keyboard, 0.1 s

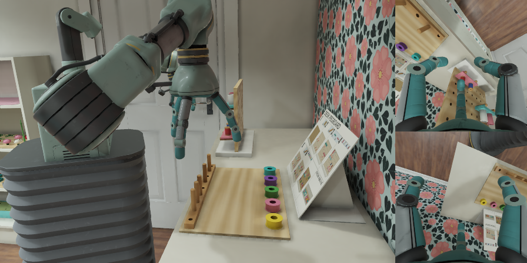R -9 179 598, 0 100 0, 38 0 93, 142, tips 0 -82 147, 71 41 147, -71 41 147. L -66 272 1362, 24 97 -1, -89 23 39, 57, tips 0 37 147, 32 -19 146, -32 -19 147. Base. Camera 530, -1 26 96, 100 5 0

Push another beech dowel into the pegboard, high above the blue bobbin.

L> d6 f5 s22 e2
